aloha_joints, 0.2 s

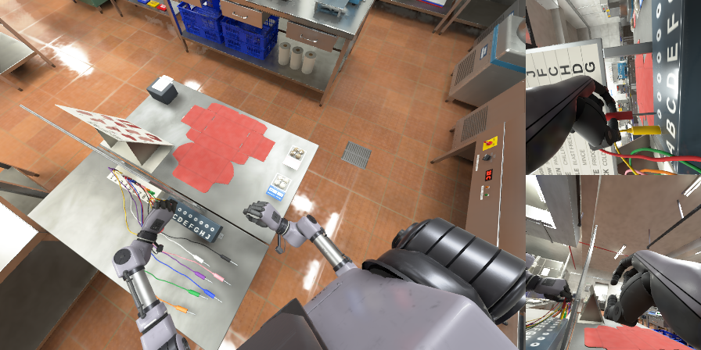R joints -33 -3 106 137 -45 -118, 333 -35 175, 73 63 -28, 44 -10 89, 8, tips 15 30 108, 22 63 109, 5 43 74, -11 40 66, -27 38 60. L joints 6 18 86 95 -50 -140, 572 213 133, 88 -21 -42, 7 95 -32, 1, tips 15 -34 109, 22 -55 109, 5 -45 62, -12 -44 55, -28 -40 51. Torso joints 577. Base. Head -34 69. Camera 206 -32 861, 30 -20 -93, -57 -82 0
[0.100, 0.308, 1.505, 1.660, -0.874, -2.438, 0.01, 0.015, -0.034, 0.109, 0.022, -0.055, 0.109, 0.005, -0.045, 0.062, -0.012, -0.044, 0.055, -0.028, -0.040, 0.051, -0.573, -0.060, 1.842, 2.396, -0.787, -2.068, 0.08, 0.015, 0.030, 0.108, 0.022, 0.063, 0.109, 0.005, 0.043, 0.074, -0.011, 0.040, 0.066, -0.027, 0.038, 0.060, 0.577, 0.000, 0.000, 0.000, -0.601, 1.201]

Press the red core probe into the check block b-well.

[0.104, 0.309, 1.496, 1.665, -0.875, -2.444, 0.00, 0.017, -0.046, 0.103, 0.021, -0.045, 0.103, 0.005, -0.045, 0.062, -0.012, -0.044, 0.056, -0.028, -0.041, 0.050, -0.573, -0.060, 1.842, 2.396, -0.787, -2.068, 0.09, 0.015, 0.030, 0.108, 0.022, 0.063, 0.109, 0.005, 0.043, 0.074, -0.012, 0.041, 0.066, -0.027, 0.038, 0.059, 0.577, 0.000, 0.000, 0.000, -0.600, 1.201]
